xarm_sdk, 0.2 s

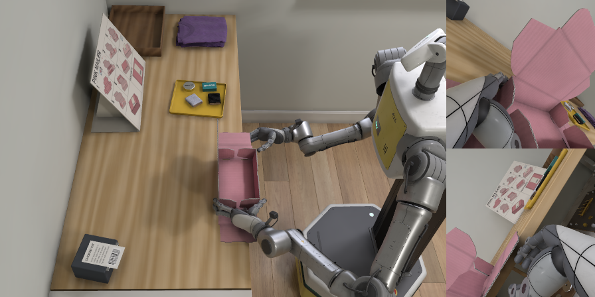R 516 -203 753, 59 80 7, 81 -59 -5, 34, tips 14 26 134, 25 76 135, 6 76 135, -11 77 131. L 581 88 811, -10 -96 -26, -99 8 8, 104, tips 7 23 128, 24 -147 108, 7 -144 111, -11 -31 80. Base. Camera 727 1115 2292, -4 -65 -76, -100 3 3
right.set_servo_cartesian([515.9, -202.7, 753.5, -35.2, -85.1, -91.0])
right.set_gripper_position(280)
right.move_thumb(14.5, 25.6, 134.1)
right.move_index(24.9, 76.3, 135.2)
right.move_middle(6.3, 75.7, 135.1)
right.move_ring(-11.4, 76.8, 131.2)
left.set_servo_cartesian([580.7, 87.9, 811.3, 163.8, -74.4, -79.2])
left.set_gripper_position(850)
left.move_thumb(7.2, 22.8, 127.8)
left.move_index(24.0, -146.8, 107.8)
left.move_middle(6.8, -144.2, 111.4)
left.move_ring(-10.7, -30.8, 80.1)
base.move(0.0, 0.0, 0.0)

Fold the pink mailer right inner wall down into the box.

right.set_servo_cartesian([518.6, -203.8, 772.8, -28.4, -86.2, -97.2])
right.set_gripper_position(284)
right.move_thumb(14.5, 25.1, 134.1)
right.move_index(24.9, 76.5, 135.2)
right.move_middle(6.8, 76.1, 135.2)
right.move_ring(-11.5, 77.0, 131.2)
left.set_servo_cartesian([579.8, 86.1, 803.5, 157.9, -75.1, -73.7])
left.move_thumb(8.3, 19.6, 129.4)
left.move_index(24.0, -145.4, 108.6)
left.move_middle(6.6, -141.3, 112.8)
left.move_ring(-9.9, -31.9, 81.5)
base.move(0.0, 0.1, 0.0)
